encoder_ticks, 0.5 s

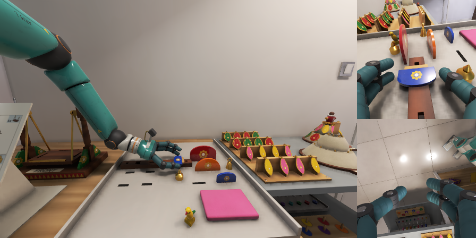R joints 5 146 -4 104 -35 71 56, 363 -407 328, 1 1 -100, -65 76 0, 29, tips 0 -24 145, 12 23 146, -12 23 147. L joints 73 86 -124 95 -114 -48 -87, 460 371 48, 70 -63 -33, -70 -70 -15, 67, tips 0 43 145, 12 -41 146, -12 -42 147. Torso joints 476. Base. Head 46 11. Camera 173 67 284, 68 70 -20, 72 -70 0
2108,3710,2000,3231,1651,2851,2681,29,0,-24,145,12,23,146,-12,23,147,2882,3031,640,3134,752,1505,1058,67,0,43,145,12,-41,146,-12,-42,147,476,0,0,2048,2569,2179

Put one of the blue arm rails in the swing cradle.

2108,3710,2000,3231,1651,2851,2681,30,0,-24,146,12,23,146,-12,23,147,2875,3023,642,3128,757,1502,1054,54,0,37,145,12,-37,146,-12,-38,147,476,0,0,2048,2567,2179
